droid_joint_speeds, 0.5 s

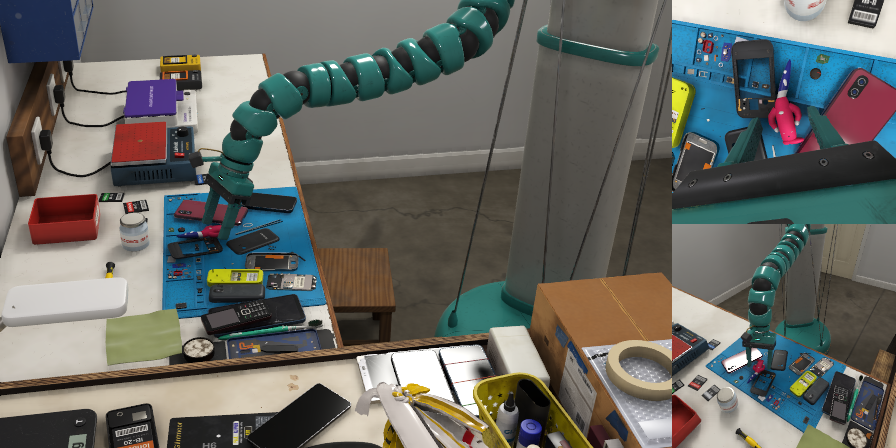R joints -12 21 22 5 21 -23 -8, 795 -435 784, 37 -13 -92, -35 -94 -1, 63. Torso joints 655. Camera 1846 610 1701, -69 -49 -53, -58 81 1

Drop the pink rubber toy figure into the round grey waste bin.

[0.02, 0.01, -0.02, -0.02, -0.03, 0.02, -0.02, 0.42, 0.000]
